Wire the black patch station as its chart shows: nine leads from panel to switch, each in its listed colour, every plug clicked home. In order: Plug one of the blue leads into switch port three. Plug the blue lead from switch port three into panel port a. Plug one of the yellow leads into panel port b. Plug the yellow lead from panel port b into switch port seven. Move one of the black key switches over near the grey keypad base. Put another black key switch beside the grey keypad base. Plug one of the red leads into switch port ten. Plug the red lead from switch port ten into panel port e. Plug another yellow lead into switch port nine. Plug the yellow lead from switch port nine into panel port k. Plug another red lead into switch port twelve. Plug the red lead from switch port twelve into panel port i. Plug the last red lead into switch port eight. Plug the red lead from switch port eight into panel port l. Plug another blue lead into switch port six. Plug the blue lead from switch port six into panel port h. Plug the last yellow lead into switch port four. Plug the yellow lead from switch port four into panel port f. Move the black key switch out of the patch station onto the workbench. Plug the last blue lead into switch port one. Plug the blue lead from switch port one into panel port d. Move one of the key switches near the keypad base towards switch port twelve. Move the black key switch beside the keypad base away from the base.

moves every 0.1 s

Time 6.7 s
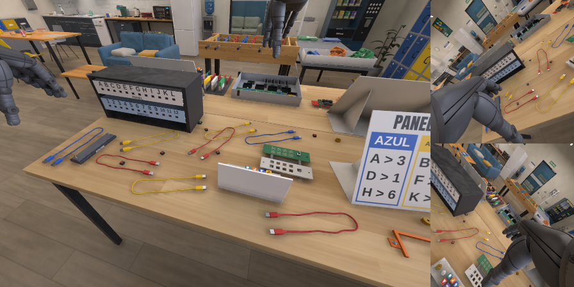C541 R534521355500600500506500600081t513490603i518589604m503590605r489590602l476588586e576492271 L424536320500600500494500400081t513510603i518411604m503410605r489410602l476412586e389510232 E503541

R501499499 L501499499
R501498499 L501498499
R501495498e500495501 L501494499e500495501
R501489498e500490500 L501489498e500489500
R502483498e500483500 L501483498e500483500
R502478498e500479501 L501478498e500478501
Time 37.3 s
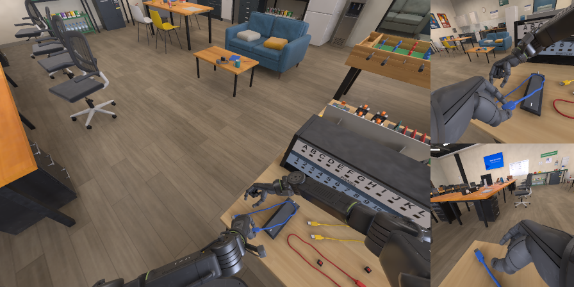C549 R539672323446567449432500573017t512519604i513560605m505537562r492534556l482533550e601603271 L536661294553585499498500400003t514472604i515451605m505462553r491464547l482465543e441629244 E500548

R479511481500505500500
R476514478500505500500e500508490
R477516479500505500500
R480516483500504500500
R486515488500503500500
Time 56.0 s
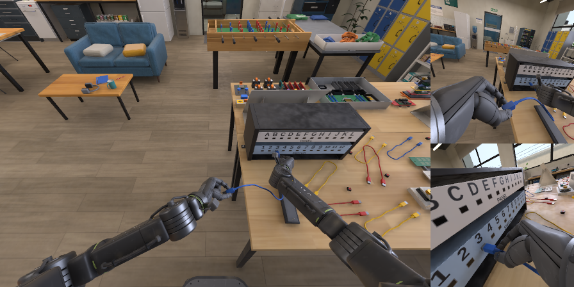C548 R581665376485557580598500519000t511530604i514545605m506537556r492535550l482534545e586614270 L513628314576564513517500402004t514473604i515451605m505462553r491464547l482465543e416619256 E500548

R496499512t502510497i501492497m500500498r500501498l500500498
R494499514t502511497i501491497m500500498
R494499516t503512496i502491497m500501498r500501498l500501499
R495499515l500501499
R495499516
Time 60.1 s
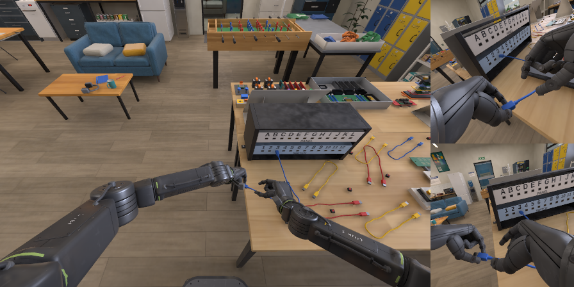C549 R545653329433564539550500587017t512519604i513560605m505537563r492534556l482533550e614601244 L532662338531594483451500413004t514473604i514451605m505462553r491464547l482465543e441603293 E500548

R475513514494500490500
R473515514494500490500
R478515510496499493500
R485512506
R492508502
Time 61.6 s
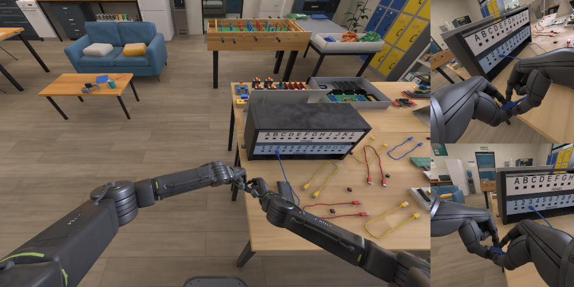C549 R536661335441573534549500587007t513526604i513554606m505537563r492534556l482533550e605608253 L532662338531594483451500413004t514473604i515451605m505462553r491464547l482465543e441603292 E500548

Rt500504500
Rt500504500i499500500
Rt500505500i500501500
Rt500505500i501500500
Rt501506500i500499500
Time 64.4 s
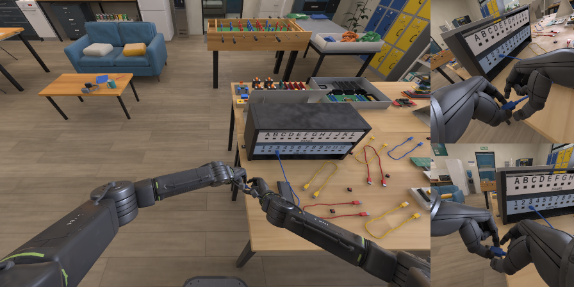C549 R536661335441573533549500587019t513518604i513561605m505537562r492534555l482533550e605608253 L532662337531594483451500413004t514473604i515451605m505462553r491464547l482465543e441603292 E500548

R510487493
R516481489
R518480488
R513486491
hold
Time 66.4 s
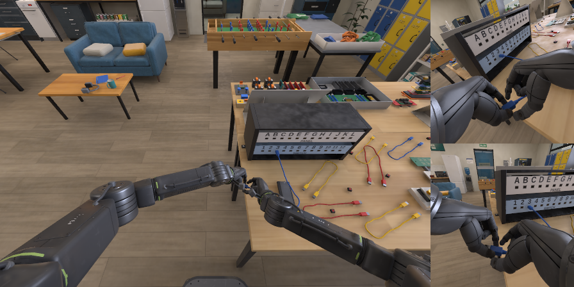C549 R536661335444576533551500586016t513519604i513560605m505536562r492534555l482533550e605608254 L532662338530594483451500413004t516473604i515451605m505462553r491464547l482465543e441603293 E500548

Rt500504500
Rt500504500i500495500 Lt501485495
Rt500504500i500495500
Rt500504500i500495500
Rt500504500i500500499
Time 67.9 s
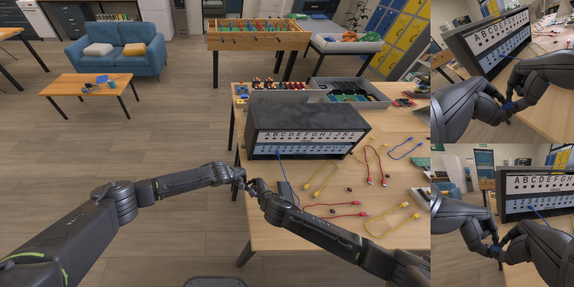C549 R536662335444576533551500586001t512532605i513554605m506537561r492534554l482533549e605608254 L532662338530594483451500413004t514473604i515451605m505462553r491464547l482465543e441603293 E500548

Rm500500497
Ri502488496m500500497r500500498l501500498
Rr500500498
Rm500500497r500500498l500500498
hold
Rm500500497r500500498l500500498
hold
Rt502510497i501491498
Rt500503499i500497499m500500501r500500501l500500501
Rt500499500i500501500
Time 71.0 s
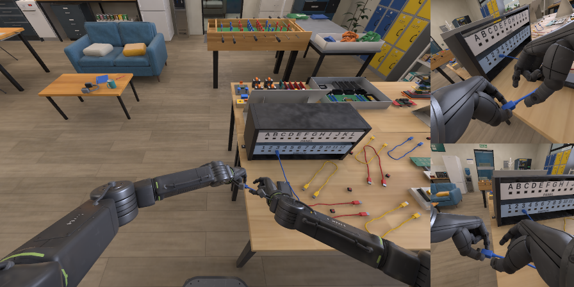C549 R540656332444576532550500586018t513518604i513560605m506537562r492534555l482533550e610603253 L532662338530594483451500413004t514473604i515451605m505462553r491464547l482465543e441603293 E500548

R484516508
R487514506
R491512503
hold
R498503499
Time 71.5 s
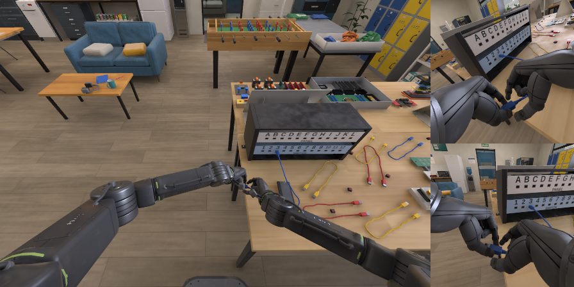C549 R536662334443576532549500587018t513518604i513560605m506537562r492534555l482533550e605608254 L532662337530594483451500413004t514473604i515451605m505462553r491464547l482465543e441603292 E500548

hold
Rt500502500i500497500
Rt500504500i500495500
Rt500504500i500495500
Rt500504500i500494500
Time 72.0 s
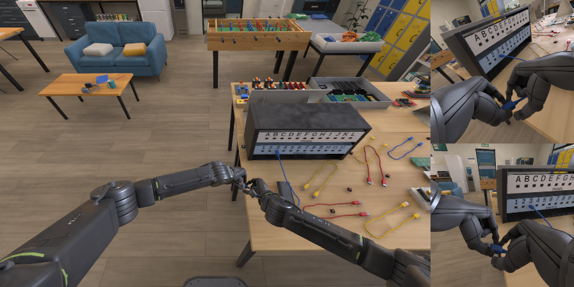C549 R536662334443576532549500587013t513521604i513557606m506537562r492534555l482533550e605608254 L532662337530594483451500413004t514473604i515451605m505462553r491464547l482465543e441603292 E500548

Rt500504500i500494500
Rt500504500i500498499
Rt500504500i500499499
Rt500504500
Rt500504500
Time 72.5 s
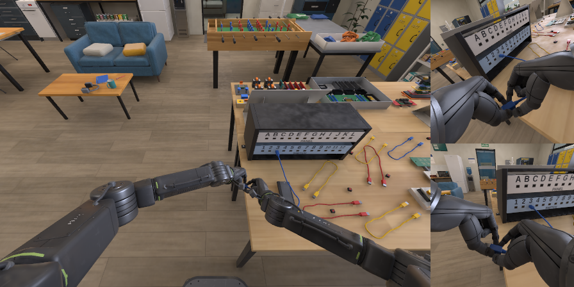C549 R536662334443576532549500587007t513526604i513555605m506537563r492534555l482533550e605608254 L532662337530594483451500413004t514473604i515451605m505462553r491464547l482465543e441603293 E500548

Rt500504500i500499500
Rt500505500
Rt500505500i500499500
Rt500505500
Rt500506500
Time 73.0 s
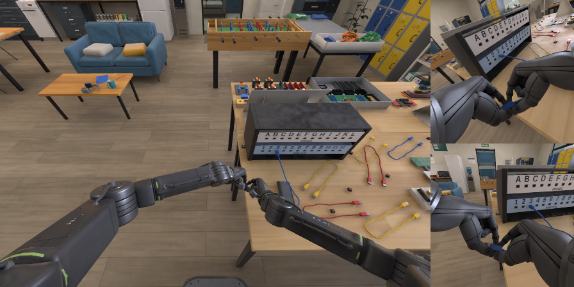C549 R536662334443576532549500587003t512531605i512556606m506537563r492534555l482533550e605608254 L532662338530594483451500413004t514473604i515451605m505462553r491464547l482465543e441603293 E500548

Rt501504498i501494498
Rt502508496i502489497m500500498r500500498l500500498
Rt502512495i502486496m500500497l501500498
Rr500500497
Rm500500497l501501498
Rr500500498
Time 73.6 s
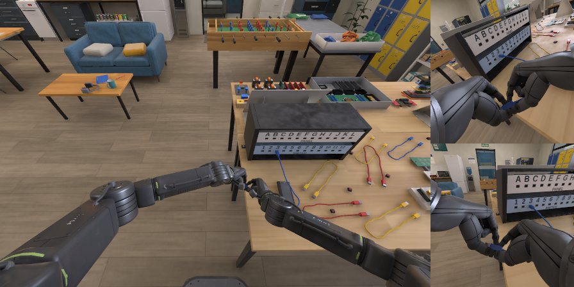C549 R536662334443576532549500587001t512532604i513554605m506537559r492534552l483533547e605608254 L532662337530594483451500413004t514473604i515451605m505462553r491464547l482465543e441603293 E500548

Rm500500497r500500498l500500498
hold
Rm500500497r500500498l500500498
hold
Rm500500498r500500498l500501498 Lt502489497i501512496
Rm500500498r500501498 Lt500496499i500504499
Lt500501500i500499500
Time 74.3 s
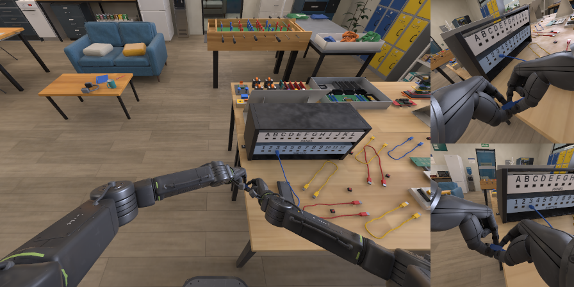C549 R536662334443576532549500587001t512532604i513554605m506537554r492534548l482534544e605608254 L532662337530594483451500413005t514474604i514451605m505462553r491464547l482465543e441603293 E500548

Lt500501500i500499500
Lt500502500i500498500
Lt500502500i500498500
Rm500501499r500501499l500501499 Lt500503500i500496500
hold
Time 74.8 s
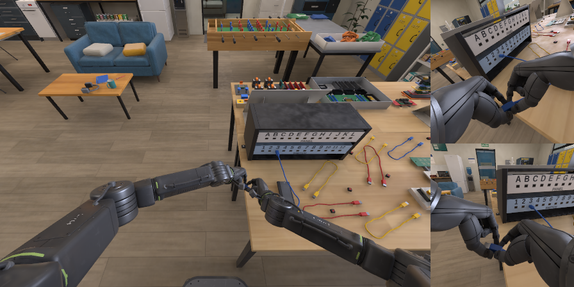C549 R536662334443576532549500587001t512532604i513554605m506538553r492535548l482535543e605608254 L532662338530594483451500413009t514477604i514448605m505462553r491464547l482465543e441603293 E500548

Lt501501500i500496500
Li500498500
L499499499i500500499
L498496500t500499500i500501500
L497492500t499500500i499499500m500501503r500502502l500502502
L495487501m500500505r501503503l500501503
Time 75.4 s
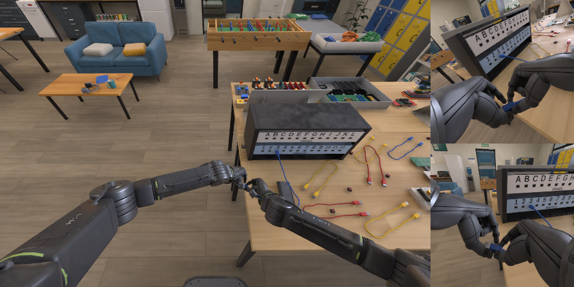C549 R536662334443576532549500587001t512532604i513554605m506538552r492535547l482535543e605608254 L532661338530594483451500413011t514477604i514446605m505462553r491464547l481465544e440603293 E500548

R500498499 L494482502t499500500m500500505r500501505l501502504
R501490501500501500500 L491475503t499500500i499499500m500500505r500500504l501500503
R504480503500502500500 L489470504m500500503r500501503l500500502
R506467505500504500500e510487507 L487463506r500500502l500500501e484481511
R509458506500505500500e513483509 L486461507500499500500m500500502r500500502l500500501
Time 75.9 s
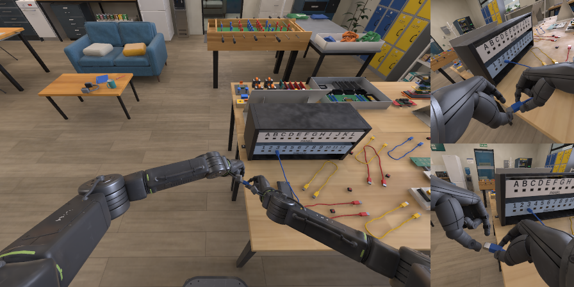C549 R537657336444576533551500586001t512532604i513554605m506538552r492535547l482535543e607606255 L528650340531594483451500413011t513477604i513444605m506463560r492467553l482466548e435598295 E500548

R513448509501507500500e514480511 L483472509499491498500l500500501
R518443514501510500500e514480511 L480488512498482496500r500500502l500500501
R528447522501515500500e510482512 L477500514497474494500m500500501
R537457529501520501500e506486513 L475504516498470493500
R544473534501523501500 L474506517499468492500
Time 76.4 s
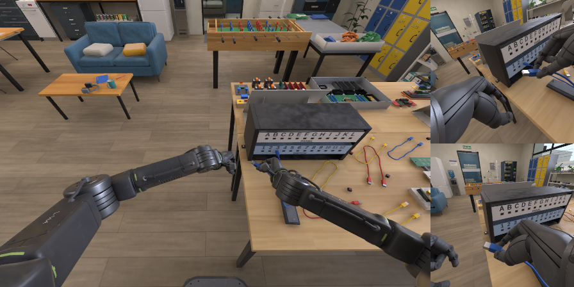C549 R547635344451575543566500575001t512532604i513554605m506538552r492535547l482535543e612598260 L520644346540591490476500403011t513477604i513444605m506463562r492467556l482466549e429599293 E500548

R546487537501525501500 L474506518500468492500
R544497535501524501500 L474506518501467492500
R540502532501522500500 L475507517501467492500
R534505526501518500500 L475507516502467492500
R526507520501514500500 L475507516503467493500e510517485
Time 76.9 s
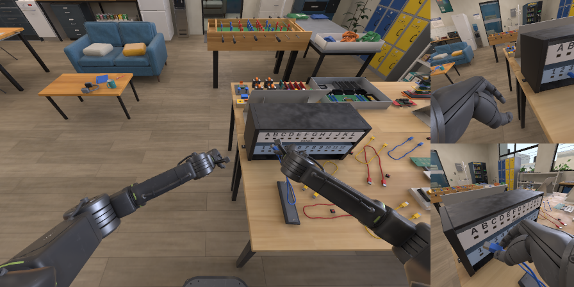C549 R567632359467574558587501549001t513532604i513554605m506538552r492535547l482535543e609599264 L509646355551585512525500403011t513477604i513444605m506463562r492467556l482466549e429608284 E500548

R516506512501509500500 L476506516504468493500e513514488
R507503505 L478505515504469494500
R502500501500502499500 L480505513504472494500
L482505511504475495500
L484505510504478496500
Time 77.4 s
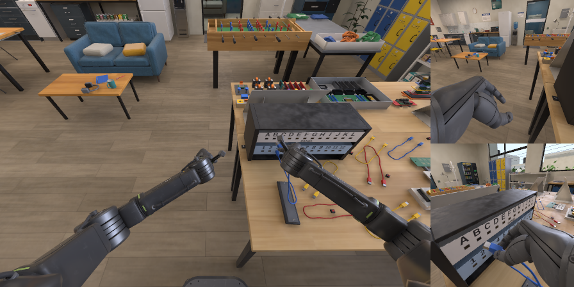C549 R571634363472574561591500542001t513532604i513554605m506538552r492535547l482535543e608600266 L500649362547579539564500423011t513477604i513444605m506463562r492467556l482466549e435614279 E500548

L487504508504481497500
L491502506
L496500502501494500500
hold
L499499499500499500500
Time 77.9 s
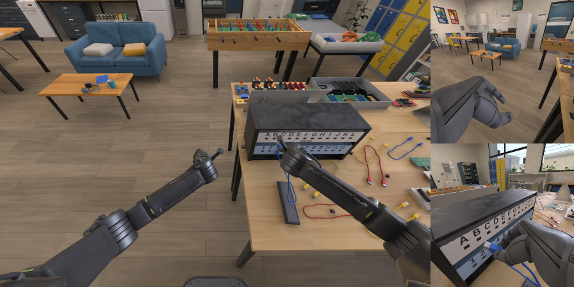C549 R571634363472574561591500542001t513532604i513554605m506538552r492535547l482535543e607600266 L496650365541577549576500435011t513477604i513444605m506463562r492467556l482466549e439616278 E500548

hold
B499501500
B494508501
B485519503
B476531504
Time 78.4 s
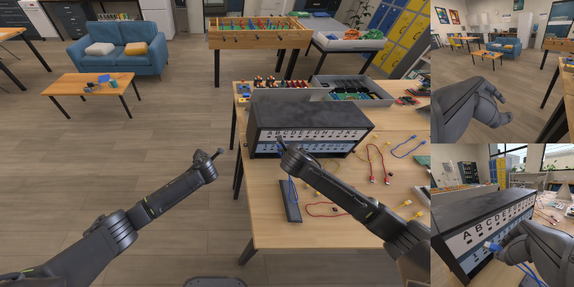C549 R570635362471574560591501542001t513532604i513554605m506538552r492535547l482535543e606600265 L495650364541577549577500436011t513477604i513444605m506463562r492467556l482466549e438615277 E500548

B472537505
B472536505
B477529504
B487517502
hold
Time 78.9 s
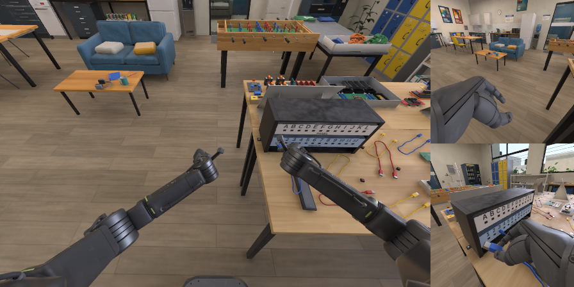C548 R572633364472574561591499542001t513532604i513554605m506538552r492535547l482535543e611600268 L498649367542576549576500436011t513477604i513444605m506463562r492467556l482466549e443616281 E500548

hold
hold
hold
hold
hold
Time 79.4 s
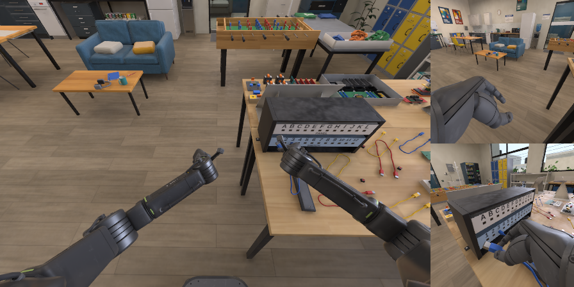C549 R571634363472574561591500542001t513532604i513554605m506538552r492535547l482535543e608600266 L496650365541577549577500436011t513477604i513444605m506463562r492467556l482466549e439616278 E500548

hold
hold
hold
hold
hold
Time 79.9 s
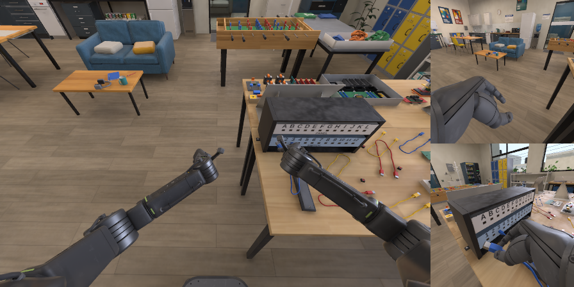C549 R571634363472574561591500542001t513532604i513554605m506538552r492535547l482535543e607600265 L496650365541577549577500436011t513477604i513444605m506463562r492467556l482466549e439616278 E500548

hold
R501499502499504499500
R505500507498508499500
R507500510497511499500
R501494515498511499500e473516514
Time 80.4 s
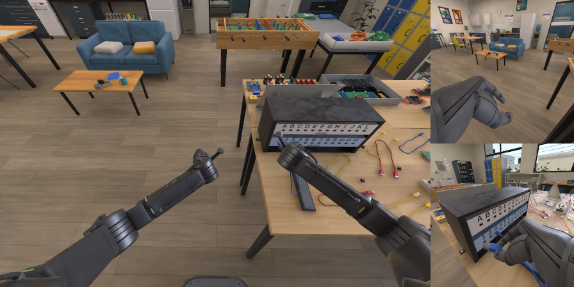C549 R573634366478576561594500533001t513532604i513554605m506538552r492535547l482535543e605601268 L496650365541577549577500436011t513477604i513444605m506463562r492467556l482466549e439616278 E500548

R498490517499511499500e438547502
R510497514496516498500e406561496
R523507512492523498500e388550505
R526513514489527498500e399520524
R520514521490526499500e424492540
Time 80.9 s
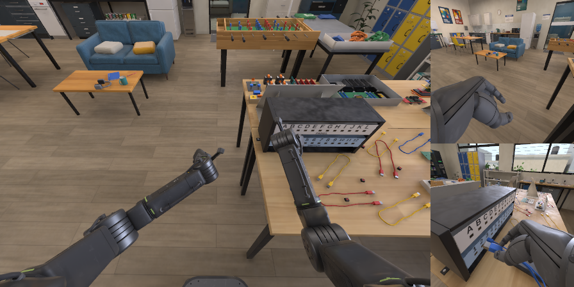C549 R581634374496581558600501506001t513532604i513554605m506538552r492535547l482535543e571618272 L496650366541577549577500436011t513477604i513444605m506463562r492467556l482466549e440616278 E500548

R513513526492521499500e451477545
R508513529495514499500e472472541
R504513525498508499500
R502510520
R500507513
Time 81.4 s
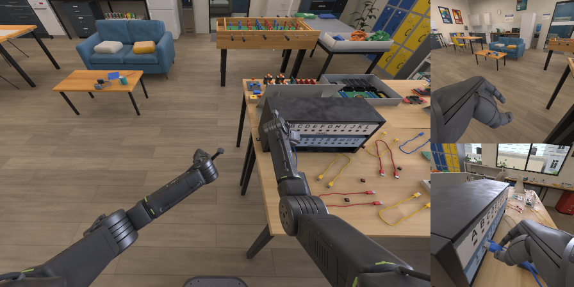C549 R584640385506585553599500489001t513532604i513554605m506538552r492535547l482535543e557609287 L496650365541577549577500436011t513477604i513444605m506463562r492467556l482466549e440616278 E500548

hold
hold
hold
hold
R502498502500499500500
R502498505500498500500
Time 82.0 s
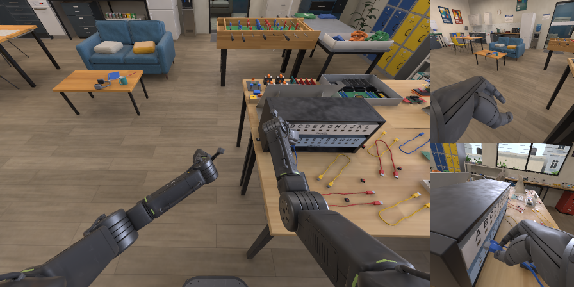C549 R584641387506585553599500490001t513532604i513554605m506538552r492535547l482535543e557607289 L496650365541577549577500436011t513477604i513444605m506463562r492467556l482466549e440616278 E500548

R502498507500498500500
R501498506
R500498505
R500499503
R499499502
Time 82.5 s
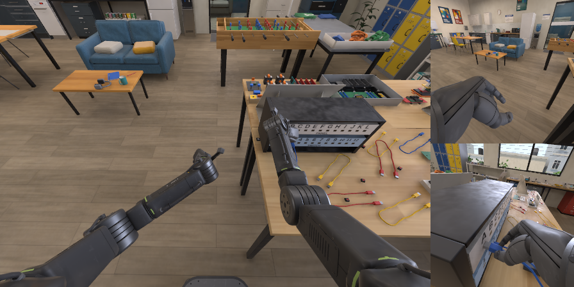C549 R584641389505585553600500491001t513532604i513554605m506538552r492535547l482535543e558604292 L496650365541577549577500436011t513477604i513444605m506463562r492467556l482466549e440616278 E500548

R499498502
R499497502
R499497503
hold
hold
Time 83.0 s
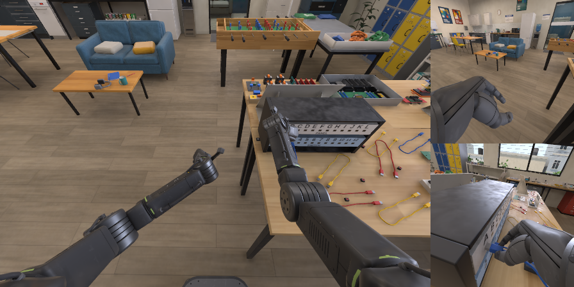C549 R584640391505585553600500491001t511532604i513554605m506538552r492535547l482535543e557603294 L496650365541577549577500436011t513477604i513444605m506463562r492467556l482466549e440616278 E500548

hold
R499499501t502514494i502485495r499501500
Rt504520491i504479492
R499499502t504521491
R498499503i504478491
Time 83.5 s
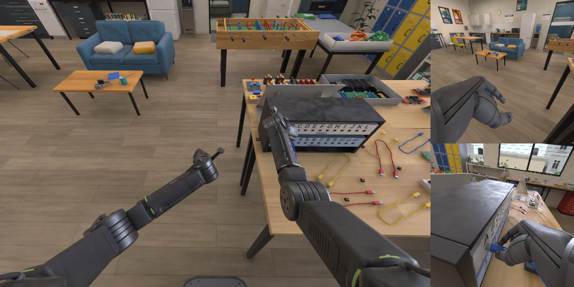C549 R584640391505585553600500491000t512534604i515554606m506538552r491536547l482535543e557602294 L496650366541577549577500436011t513477604i513444605m506463562r492467556l482466549e439616278 E500548

R498499504
R497499504
R497499503
R497499503t506518492i497477490
hold
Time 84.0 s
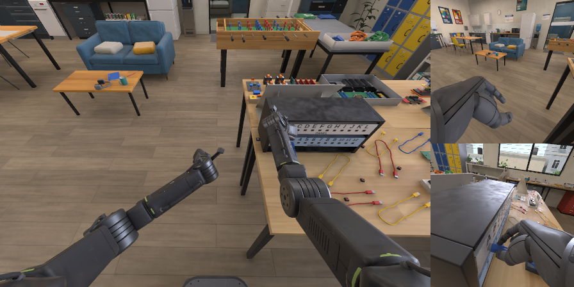C549 R584640393505585553600500490000t509534604i513554605m506538552r491536547l482535543e557601296 L496650366541577549577500436011t513477604i513444605m506463562r492467556l482466549e439616278 E500548

Rt508518492i500477491
Rt510520491i504479492
hold
hold
hold
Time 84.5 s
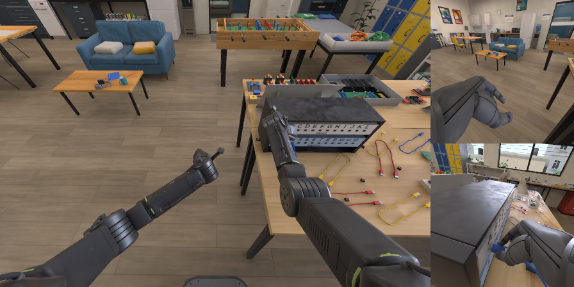C549 R584640393505585553600500491000t510534604i513554605m506538552r491536547l482535543e557600296 L496650366541577549577500436011t513477604i513444605m506463562r492467556l482466549e440616278 E500548

hold
hold
Rt510517493i503481493
Rt510512495i501486495
R500499499t508509497i500489497
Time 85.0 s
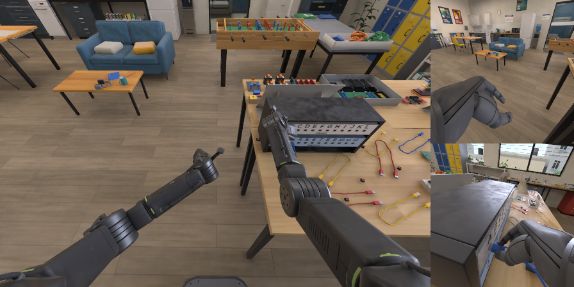C549 R584640393505585553600500491000t512533604i513554605m506538552r491536547l482535543e557600296 L496650366541577549577500436011t513477604i513444605m506463562r492467556l482466549e440616278 E500548

Rt506506498i500492498
R500500498t504505499i501494499m499500501
Rt503504499i501495499m499499502r500499501l501499501
Rt502504499i500496499m500499503r500499502l501499502
R500499498t501503499m500499503r500499503l501499503
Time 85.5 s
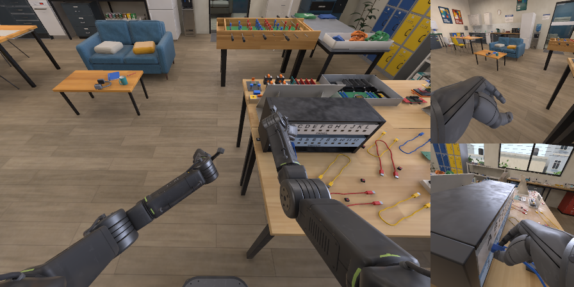C549 R584640392505585553600500491001t513532605i513555605m505537555r491535549l482534544e557601295 L496650365541577549577500436011t513477604i513444605m506463562r492467556l482466549e440616278 E500548

R500499497i500497499m500500503r500499503
Rt500502499m500500503l500499502
Rm500500503r500500502l500499502
Ri500497500
R500499497i500498500m500500502r500500502
R500499497501499500500t500502500
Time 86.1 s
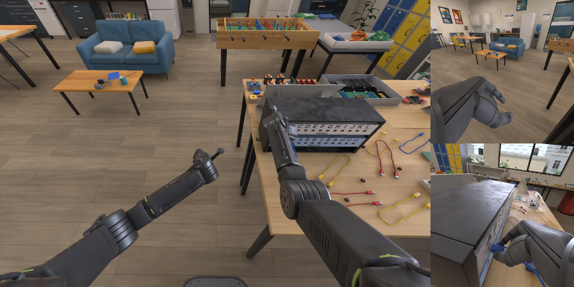C549 R584640392505585553600500491002t513531604i513555606m505536559r491534552l482533547e557602294 L496650365541577549577500436011t513477604i513444605m506463562r492467556l482466549e440616278 E500548

R500500496502498500500l500500501
R500500495504497500500m500500501
R500500493506496500500
R501501491509495500500
R501501490511494499500t499502499
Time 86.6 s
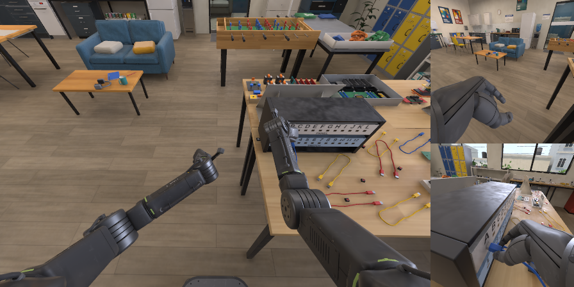C549 R584641390502581559600500496002t513531605i513555606m506536560r491534553l482533548e558607289 L496650365541577549577500436011t513477604i513444605m506463562r492467556l482466549e440616278 E500548

R502501489512493499500e513521475
R502501489512493500500e519518475
R501501489511493501500e522515477
R500501492508495501500e516509485
R500501496504497500500
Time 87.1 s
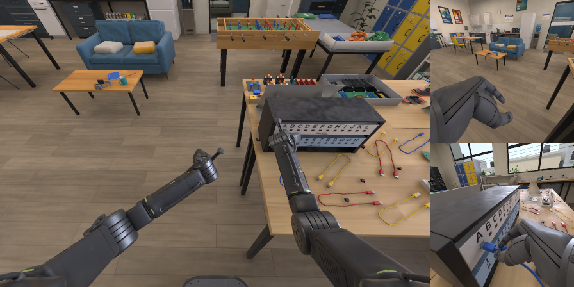C549 R584641387496570571600500506000t513532604i513553605m506536560r491534553l482533548e565615278 L496650365541577549577500436011t513477604i513444605m506463562r492467556l482466549e439616278 E500548

Ri500498500m500500502r500499502l501500502
Rt500503500i501495500
Rr500500502
Ri501495500
R500499498503498500500i500496499e506501497
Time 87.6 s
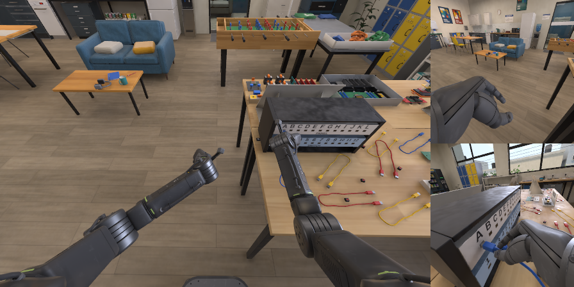C549 R585641387495569572600500507000t512534604i513550606m506536562r491534556l482533550e566616278 L496650365541577549577500436011t513477604i513444605m506463562r492467556l482466549e440616278 E500548

R501500498510494501500t501508497i501491497m500500498r500500498l500500498e517504489
R501501499513492502500t501513495i502486495m500500497
R501501501512492502500r500500497 L500499499
R500500504508495501500m500500497l501500498
R498499507r500500498
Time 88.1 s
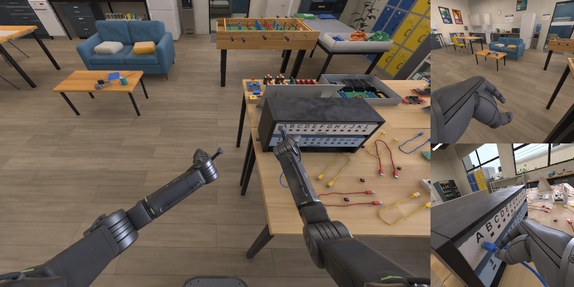C549 R585642388487559580599500515000t512534604i513549606m506536559r491534553l482533548e571618274 L496650366541577549577500436011t513477604i513444605m506463562r492467556l482466549e439616279 E500548

R497499510502499500500m500500497r500500498l501500498
R497499512r500500498l500500498
R496500513m500500497r500500498
R496499515
R495500517m500500498r500501498l500501498
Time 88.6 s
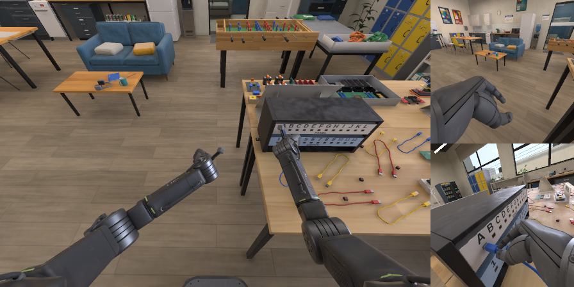C548 R585642391487558581599500515000t509535604i513549606m506537555r492534550l482533545e570617278 L496649367541577549577500436011t513477604i513444605m506463562r492467556l482466549e439616281 E500548

R495500519
R495501516
Rm500501499r500501498l500501499
R496502516
hold
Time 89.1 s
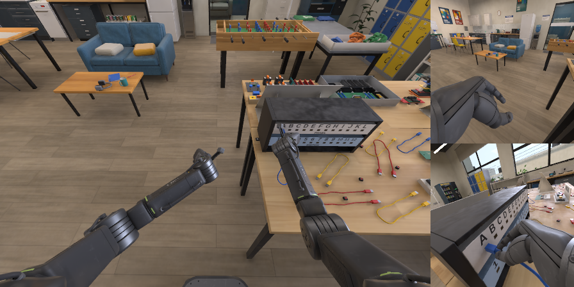C548 R584641393488558581599500515000t510533604i513548605m506537553r492535547l482535543e570616280 L496649367541576550577501436011t513477604i513444605m506463562r492467556l482466549e440616281 E500548

hold
hold
hold
R497502511 L504505495499503500500t500504500i500496500
R498501506 L510507484498506501500
R498501502 L516509473498509501500
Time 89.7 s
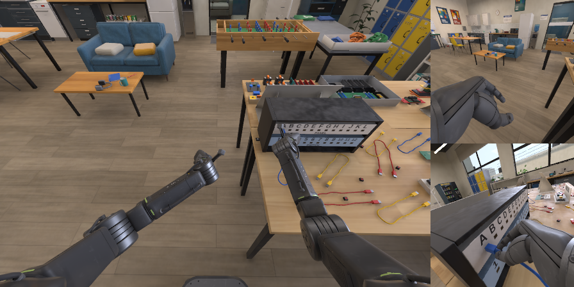C548 R585641392488557581599500515000t510533604i513548605m506538553r492535547l482535543e570616279 L498650364542577548575500433015t513480604i513441605m506463562r492467556l482466549e439616279 E500548

R498501499i502488496r500501500 L520509465498511502500
R498501499t503507497i501493497m500500501r500500501l500500501 L524510456497514502500e492508484
R498500499t502497500i500501499m500498504r500499505l501498503 L527510448497516503500e492507484
R498498497t502490501i499507500m500499506l501498506 L530510442497517503500e493507483
R499495493t502489500i499508500 L532510440498517503500e497508483
